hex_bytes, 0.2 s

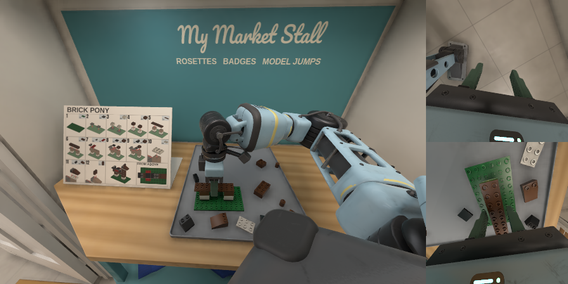R 4 361 322, 0 100 -1, -2 -1 -100, 42. L -92 1025 -413, 23 95 -22, -71 0 -70, 60. Base. Head -45 31. Camera 1285, 0 52 86, 100 0 0

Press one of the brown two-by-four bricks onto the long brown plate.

8008008008008008009E580080080080080080073C800800800800800
